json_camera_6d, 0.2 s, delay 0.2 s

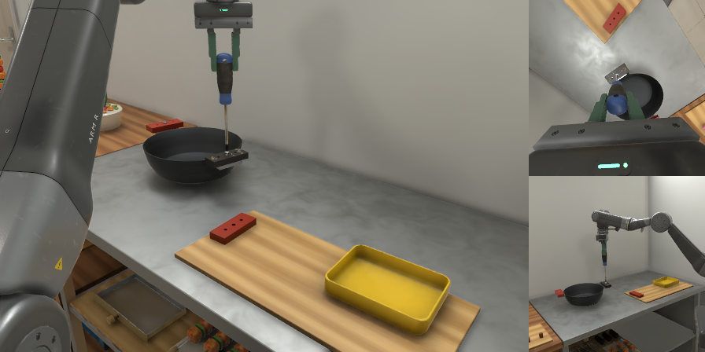R -82 -229 892, -1 91 41, -99 6 -16, 32. Base. Camera 1312, 1 -91 -41
{"arm": {"position": [-0.082, -0.229, 0.892], "rotation": [0.167, 0.409, -0.897, -0.986, 0.062, -0.155], "gripper": 0.032}, "base": [0.000, 0.000, 0.000]}

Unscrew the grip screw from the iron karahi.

{"arm": {"position": [-0.083, -0.229, 0.892], "rotation": [-0.637, 0.310, -0.706, -0.771, -0.266, 0.578], "gripper": 0.023}, "base": [0.000, 0.000, 0.000]}
